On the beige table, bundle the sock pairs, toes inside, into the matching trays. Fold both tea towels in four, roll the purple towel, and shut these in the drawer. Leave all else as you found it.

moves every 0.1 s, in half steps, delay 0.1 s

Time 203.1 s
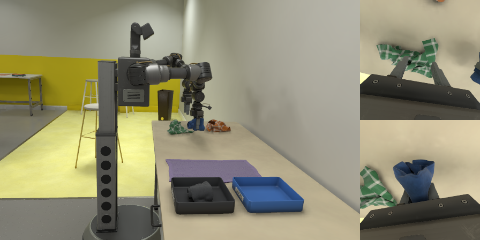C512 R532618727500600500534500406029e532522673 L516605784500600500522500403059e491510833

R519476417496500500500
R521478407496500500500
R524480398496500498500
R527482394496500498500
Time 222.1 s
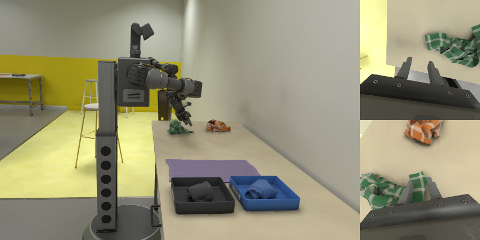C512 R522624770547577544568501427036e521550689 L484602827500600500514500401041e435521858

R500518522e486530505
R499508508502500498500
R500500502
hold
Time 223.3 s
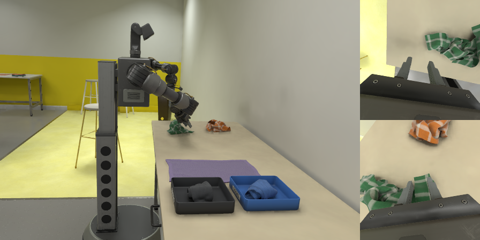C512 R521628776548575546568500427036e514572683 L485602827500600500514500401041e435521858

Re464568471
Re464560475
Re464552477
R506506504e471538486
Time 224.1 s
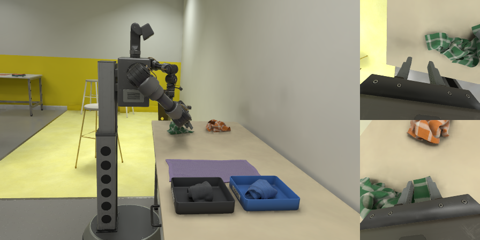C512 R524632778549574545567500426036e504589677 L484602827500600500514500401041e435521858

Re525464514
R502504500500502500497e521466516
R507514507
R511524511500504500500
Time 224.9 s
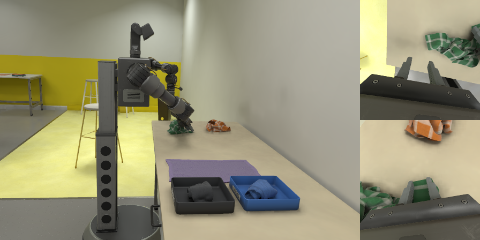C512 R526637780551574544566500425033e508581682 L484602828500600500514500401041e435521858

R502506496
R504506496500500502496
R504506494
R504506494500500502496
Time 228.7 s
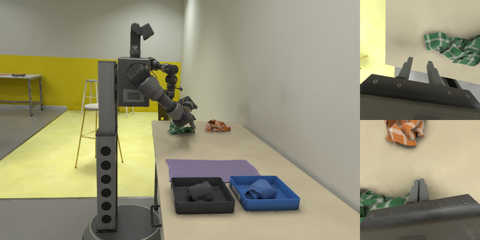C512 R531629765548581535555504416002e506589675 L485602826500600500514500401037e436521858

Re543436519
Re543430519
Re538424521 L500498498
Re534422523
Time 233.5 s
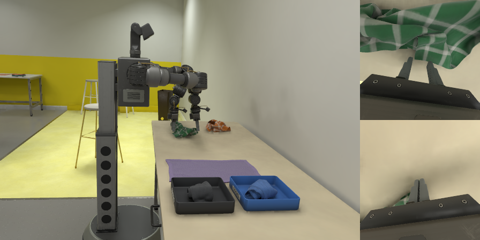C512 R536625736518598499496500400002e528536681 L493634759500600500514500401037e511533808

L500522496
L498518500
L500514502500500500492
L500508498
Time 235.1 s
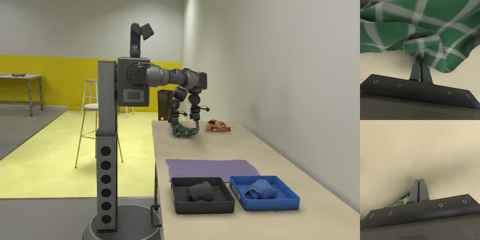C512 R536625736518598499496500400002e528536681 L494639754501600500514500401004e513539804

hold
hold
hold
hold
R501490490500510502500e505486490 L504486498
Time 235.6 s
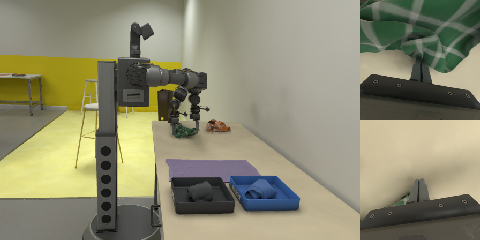C512 R536625737518598499496500400002e528536681 L494639753500600500514500401002e513539803

R502478478502520506500e511470487 L506468498
R500468470501526508500e514456479 L508452499
R500464470501526508500e514452479 L510448499
R498466470502526506500e510450479 L510448499
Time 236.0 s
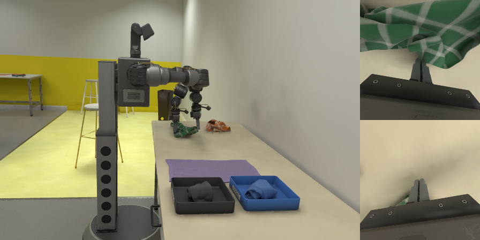C512 R536621733514599498484500401002e530531679 L496632753500600500514500401002e514534803

R498464470502526506500e510448477 L512446501
R500462470502526506500e508448477 L512444501
R501460468502526506500e508454473 L512446499
R501458466502524506500e506448470 L514444497
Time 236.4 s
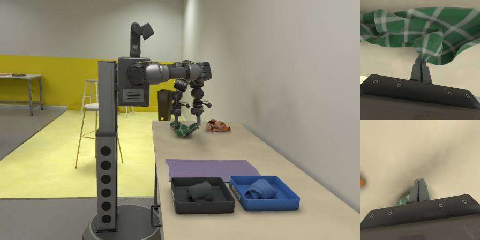C512 R536614727510599497467501406002e532521674 L498622753500600500514500401002e514523804

R499452464502524504500e505442468 L518440497
R499452462502522504500e507452460 L520440498
R499448460502522504500e508458454 L522440496
R501446458502522504500e504448454 L526438496
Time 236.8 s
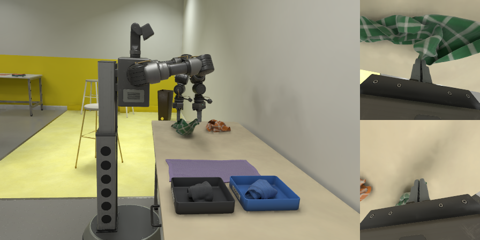C512 R536605720507600497452501412002e533511668 L501610753500600500514500401002e512512804

R500444456502524502500e500442452 L529436494
R500442454502524502500e498444450 L529434494
R498440454502522502500 L529434492
R500438456502522504500 L529434492
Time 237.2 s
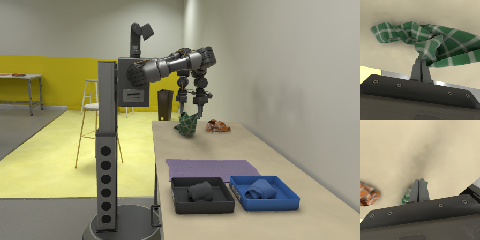C512 R536594711505600498439501421002e534501658 L507598752500600500514500401002e508501805

R500438456502522504500e492450449 L531434492e478444496
R499438458502524504500e484440453 L529434492
R499438458502524502500e482442452 L529434490
R497438464502522502500 L525434490
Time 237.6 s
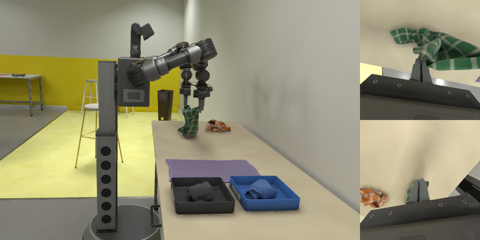C512 R536582703502600499428501431002e532491648 L513585751500600500514500401002e504490805

R499438466502522502500 L525436492
R500440470502522504500 L523436492
R498442474502522504500 L519438491
R498442478500520502500e474456474 L515438491
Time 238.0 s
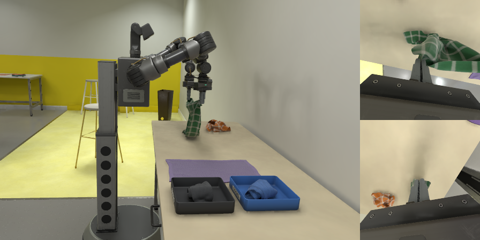C512 R536570696501600500418500442002e529483638 L517572749500600500514500401002e500482804

R498440480500518500500e466444479 L513438491
R498440480500514500500e465448481 L513438493
R498442480500514500500e472460480 L513438493
R499444482500514500500e473466482 L515438491
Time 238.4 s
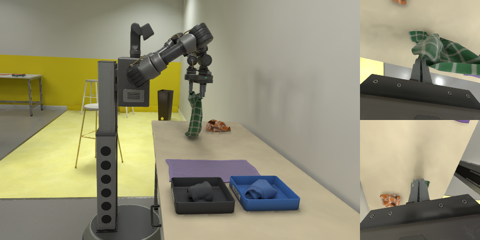C512 R536558692500600500413500452002e524474633 L520560747500600500514500401002e496475803

R501444482500516500500e469460485 L515438489
R499444482500514500500e463454487 L513440491e472454480
R497442482500514500500e463458487 L511442493e464448475
R497442484500514500500e467466489 L509440493e466454475
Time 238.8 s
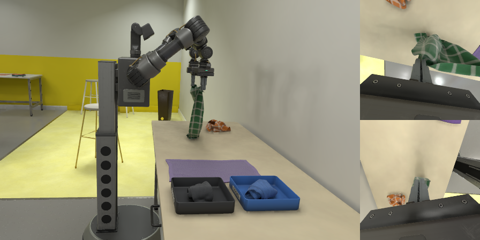C512 R536548689500600500408500460002e518466630 L523548746500600500514500401002e492468799

R497442486500514500500e471470492 L509440491e474464478
R499444486500514502500e464464495 L511440491e476468478
R501444488500514502500e458460499 L513442491e472464472
R501444490500516500500e458462503 L511442491e465458465
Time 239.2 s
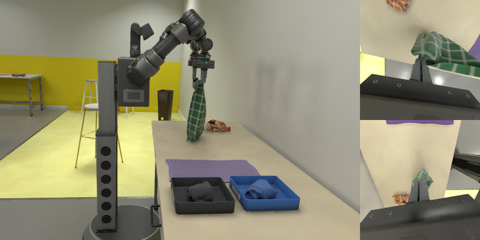C512 R535536686500600500405500469002e511459627 L525537744500600500514500401002e486460795

R497442490498516500500e462468503 L507440491e465460465
R495442492498514500500e459468507 L505440490
R497444492500514500500e455466510 L505442490
R500444496500514500500e457468513 L505444490
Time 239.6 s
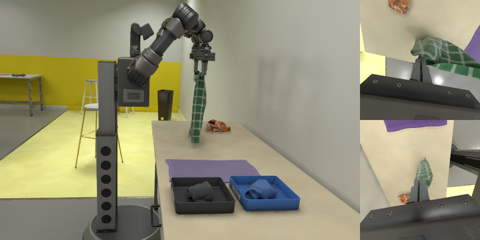C512 R535525684500600500402500479002e503453628 L526525742500600500514500401002e480452788

R500448498500514500500e465474515 L503446492
R498464500500510500500 L500464494
R498486500 L500484498
hold
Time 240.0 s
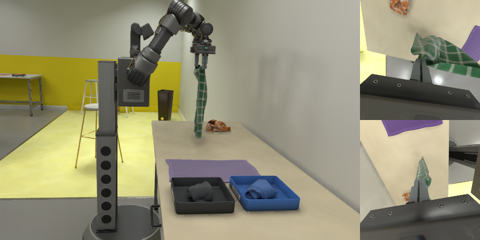C512 R535517684500600500401500486002e496447630 L527516741500600500514500401002e476448782

hold
hold
hold
hold
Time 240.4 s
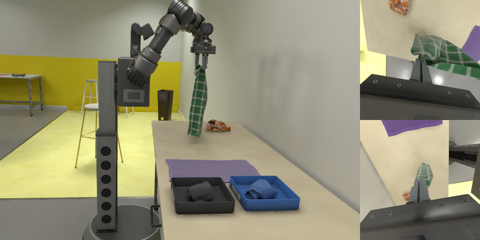C512 R535517684500600500401500486002e496447630 L527516741500600500514500401002e476448781

R496498502 L496500502
hold
hold
hold
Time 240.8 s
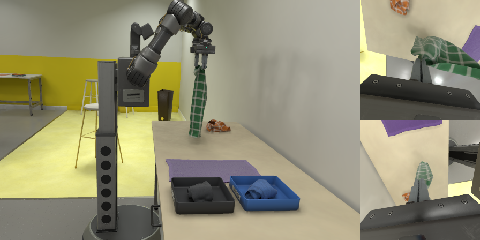C512 R535517684500600500401500486002e496447630 L527516741500600500514500401002e476448782

hold
hold
hold
hold
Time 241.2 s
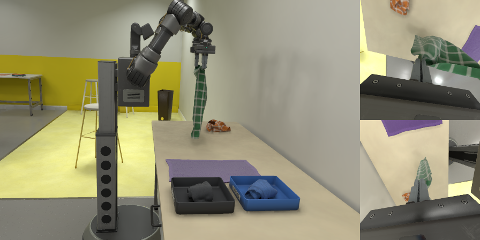C512 R535517684500600500401500486002e496447630 L527516741500600500514500401002e476448782

hold
hold
hold
hold
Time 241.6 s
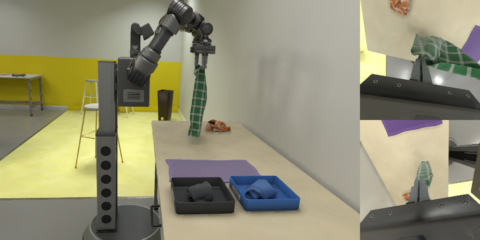C512 R535517684500600500401500486002e496447630 L527517741500600500514500401002e476448782

hold
hold
hold
hold
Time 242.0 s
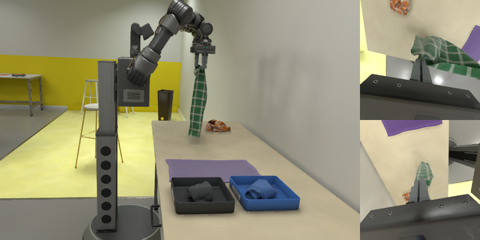C512 R535517684500600500401500486002e496447630 L527517741500600500514500401002e476448782

hold
hold
hold
hold
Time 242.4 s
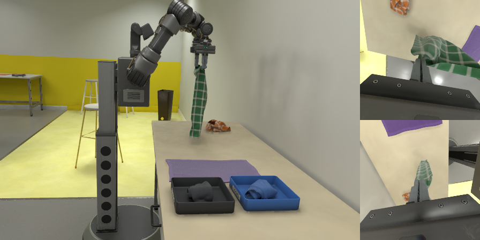C512 R535517684500600500401500486002e496447630 L527517741500600500514500401002e476448782

hold
hold
hold
hold
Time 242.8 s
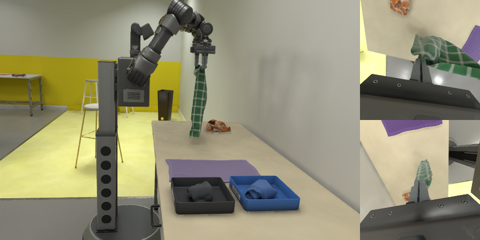C512 R535517684500600500401500486002e496447630 L527517741500600500514500401002e476448782

hold
hold
hold
hold
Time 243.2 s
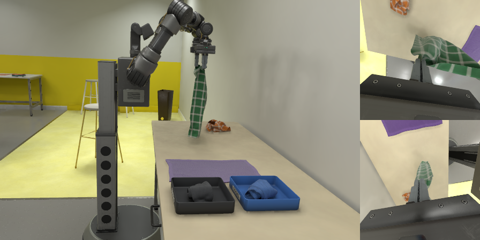C512 R535517684500600500401500486002e496447630 L527517741500600500514500401002e476448782

hold
hold
R489500493 L488502497
R477502484 L477502492
R470502477 L467502489
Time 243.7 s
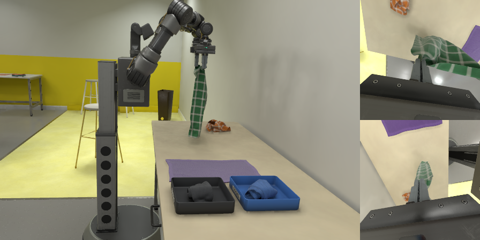C512 R534517684500600500401500486002e496447630 L526517741500600500514500401002e475448782

R468502475 L465500487
R468502475 L467502487
R470504476 L469504487
R472504478 L471504490
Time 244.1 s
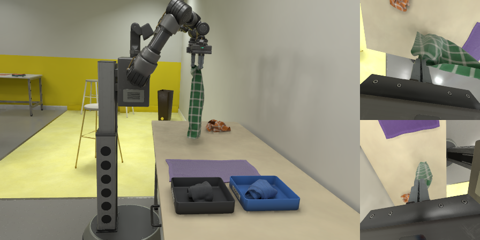C512 R528517679500600500401500486002e494447623 L520517739500600500514500401002e474448785

R472504478 L471502490
R470502477 L469502489
R470502477 L467502487
R470502477 L467502487
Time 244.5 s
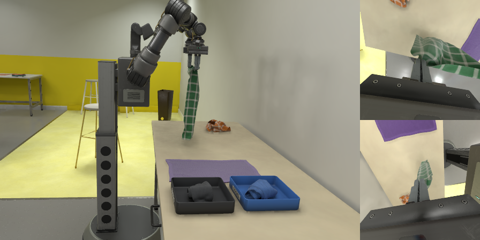C512 R523518675500600500401500486002e493448616 L514518737500600500514500401002e473448787

R470502477 L469502489
R470504477e482500470 L469504489
R472504478 L471504490
R470502477 L469504489
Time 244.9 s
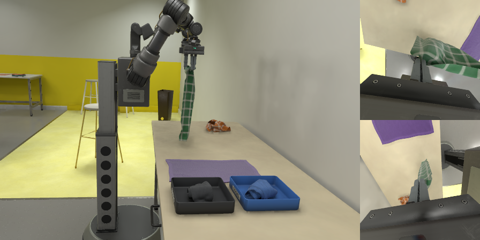C512 R517519670500600500401500486002e491448610 L508518734500600500514500401002e472448789

R472502478 L471502490
R481502486 L481502492
R493500493
L500500500
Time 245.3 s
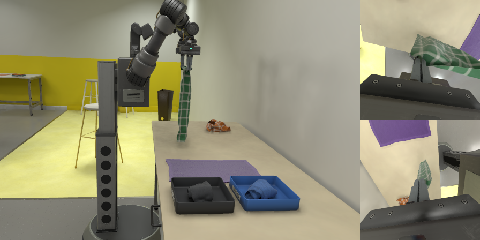C512 R512519666500600500401500486002e488449604 L503519732500600500514500401002e471448790

hold
hold
hold
hold
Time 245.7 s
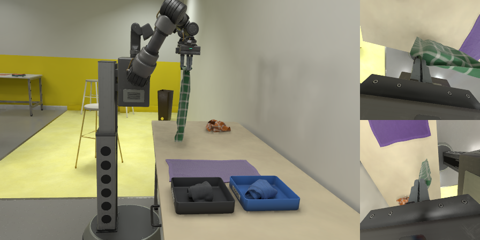C512 R512519666500600500401500486002e488449604 L503519732500600500514500401002e471448790

R500500500
hold
hold
hold
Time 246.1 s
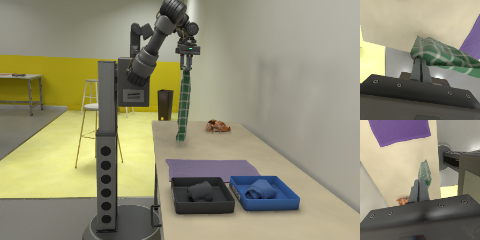C512 R512519666500600500401500486002e488449604 L503519732500600500514500401002e471448790

hold
hold
hold
hold
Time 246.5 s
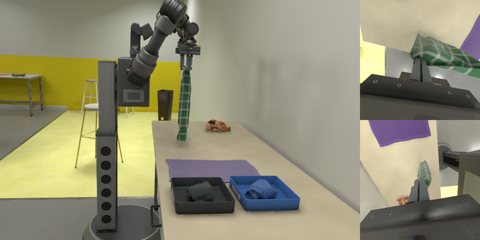C512 R512519666500600500401500486002e488449604 L503519732500600500514500401002e471448790

hold
hold
hold
hold
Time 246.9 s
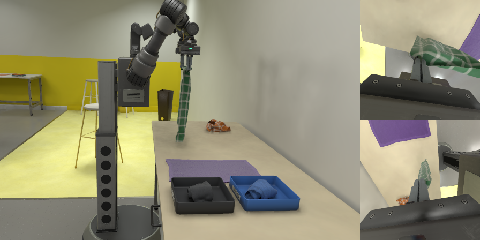C512 R512519666500600500401500486002e488449604 L503519732500600500514500401002e471448790

hold
hold
hold
hold
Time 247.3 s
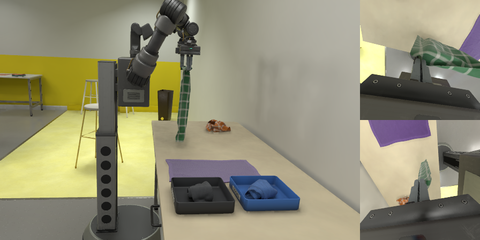C512 R512519666500600500401500486002e488449604 L503519732500600500514500401002e471448790

hold
hold
hold
hold
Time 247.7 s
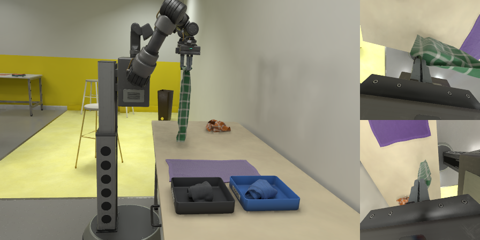C512 R512519666500600500401500486002e488449604 L503519732500600500514500401002e471448790

hold
R504500500493502489500 L502500500
R508502499487504481500 L506500500
R510502501484506477500 L508500503
R508500501482508474500 L508500505
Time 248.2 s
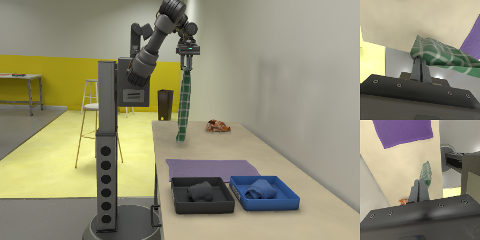C512 R513519666506600496401505487002e487447607 L503519732500600500514500401002e472448790

R510500499482508474500 L510500503
R510500499482506474500 L510500503
R510502499484506477500 L510500501
R510500499484506475500 L510500501
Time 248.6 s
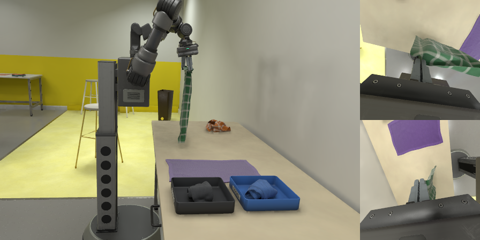C512 R515520666522596484403520490002e483443615 L505519733500600500514500401002e472448789

R510500499484506475500 L510500501
R510498499482506474500e473482556 L510498503
R508498499484506477500e473484558 L508498503
R508498501484506477500e473486560 L508500503
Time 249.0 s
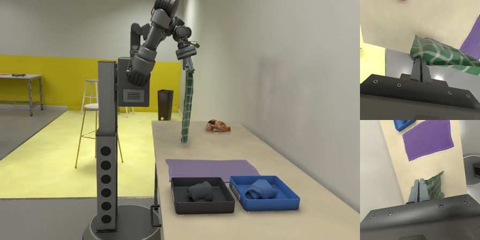C512 R517520666537589472407535491002e479439625 L507519733500600500514500401002e473448789

R508498501484506477500e467486564 L508500503
R508498499482506474500e454486571 L510500503
R508498499484506475500e458490571 L510500503
R506498498484506477500e471496566 L508500503
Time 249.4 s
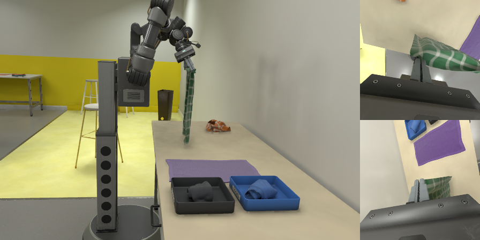C512 R518519665549578461413549490002e472436638 L509519734500600500514500401002e473448788

R506498500489504485500
hold
L502500498
hold
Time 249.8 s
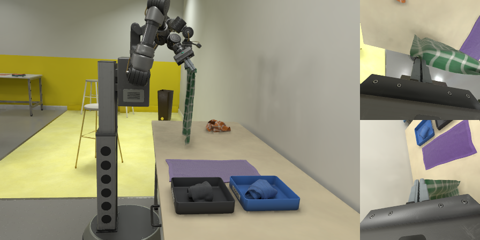C512 R519519666556569454419557488002e468436647 L510519734500600500514500401002e473448788

hold
R498498500
hold
hold
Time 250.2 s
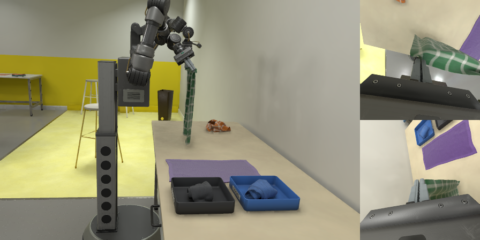C512 R519519665555569454419557488002e468436647 L510519734500600500514500401002e473448788

hold
hold
hold
hold
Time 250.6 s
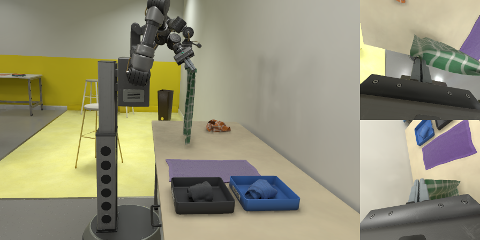C512 R519519665555569454419557488002e468436647 L510519734500600500514500401002e473448788

hold
hold
hold
hold
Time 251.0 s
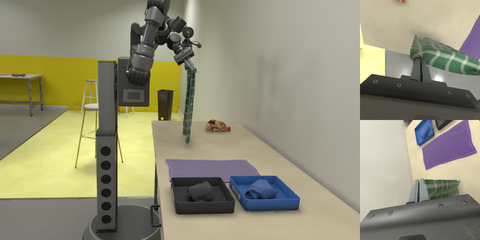C512 R519519666555569454419557488002e468436647 L510519734500600500514500401002e473448788

hold
hold
hold
hold
hold
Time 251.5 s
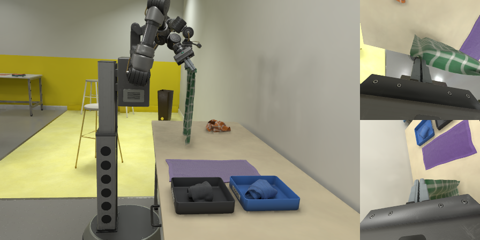C512 R519519665555569454419557488002e468436647 L510519734500600500514500401002e473448788

hold
R501500488 L501500488
R502500476 L502500476
R503500468 L505500466e502494472
R505500468 L505498466e502494472
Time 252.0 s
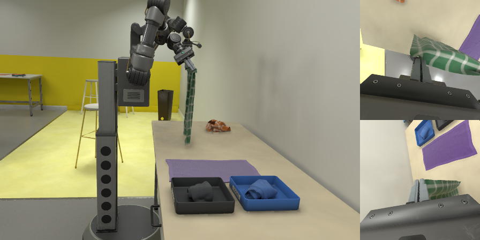C512 R520519663556569454419557488002e469436645 L510519731500600500514500401002e474448786

R504500470 L502498470
R502498474 L502500476
R502498480 L504500480
R501498482 L503500482
